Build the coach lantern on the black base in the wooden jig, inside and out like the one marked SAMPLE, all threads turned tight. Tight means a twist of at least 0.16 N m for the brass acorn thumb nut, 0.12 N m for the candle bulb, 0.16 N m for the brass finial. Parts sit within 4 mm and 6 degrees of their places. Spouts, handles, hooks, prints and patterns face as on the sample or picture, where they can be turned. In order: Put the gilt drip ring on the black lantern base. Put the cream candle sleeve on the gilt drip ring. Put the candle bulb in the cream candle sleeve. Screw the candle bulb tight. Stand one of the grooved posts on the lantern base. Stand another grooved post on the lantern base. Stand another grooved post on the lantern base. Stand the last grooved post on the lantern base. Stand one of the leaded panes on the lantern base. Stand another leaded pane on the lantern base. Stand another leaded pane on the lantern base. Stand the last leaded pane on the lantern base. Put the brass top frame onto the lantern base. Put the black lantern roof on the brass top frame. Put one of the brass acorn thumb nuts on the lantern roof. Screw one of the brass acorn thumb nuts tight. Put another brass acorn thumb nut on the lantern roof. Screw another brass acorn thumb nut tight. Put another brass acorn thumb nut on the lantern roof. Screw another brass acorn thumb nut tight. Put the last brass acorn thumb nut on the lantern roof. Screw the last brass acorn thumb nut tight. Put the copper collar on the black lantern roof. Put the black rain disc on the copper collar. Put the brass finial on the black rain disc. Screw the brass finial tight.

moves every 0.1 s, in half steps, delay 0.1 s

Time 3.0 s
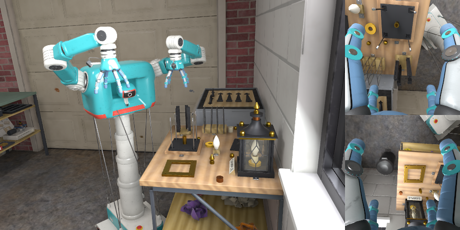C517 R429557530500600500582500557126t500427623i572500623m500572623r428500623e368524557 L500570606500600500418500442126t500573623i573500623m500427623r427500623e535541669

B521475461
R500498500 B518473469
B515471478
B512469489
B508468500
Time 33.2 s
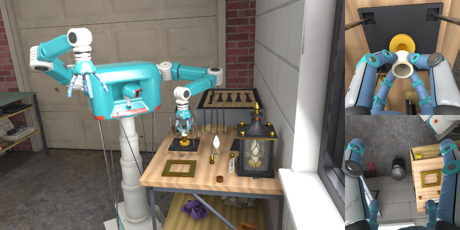C517 R410557519500600500591500541126t500427623i572500623m500572623r428500623e353524558 L507637606500600500413500451025t500519623i519500623m500480623r480500623e558572657

L498508501
L498508501t500487492i482500490m499519490r518500491
Lm499519490
Lt500487493m499519490
Li482500491m499519491
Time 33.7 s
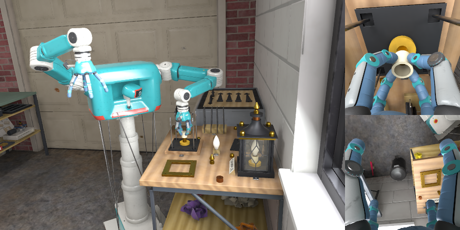C517 R410557519500600500591500541126t500427623i572500623m500572623r428500623e353524558 L507639606500600500413500451025t500519622i519500623m500480623r480500623e558573657

Lm499519490
L499498503m499519490
L499508503m499519490
L501518502m499519491
L501524502m499519491
L499524503m499519490
L499520503m499519490
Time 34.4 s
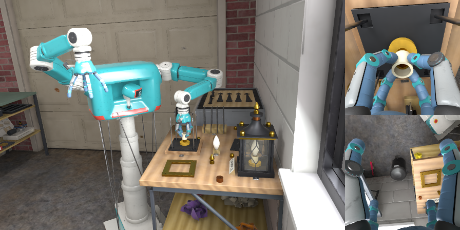C517 R410557519500600500591500541126t500427623i572500623m500572623r428500623e353524558 L507643606500600500413500451025t500519622i519500623m500480623r480500623e558575657

L500512500m499519490
Lm498519490
Lm498519490
Lm498519490
Lm498519490
L499498503t500490496i486500494m499515494r514500494
Lt500497499i495500498m500505498r505500498
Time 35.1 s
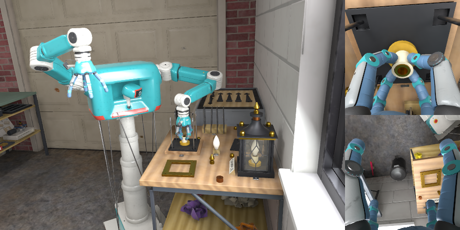C517 R410557519500600500591500541126t500427623i572500623m500572623r428500623e353524558 L507646606500600500413500451025t500519622i519500623m500480623r480500623e558577656

Lt500501500i501500500m500499500r499500500
Lt500502500i502500500m500498500r498500500
Lt500503500i503500500m500497500r497500500
Lt500504500i504500500m500496500r496500500
Lt500506500i507500500m500494500r494500500
Lt500505500
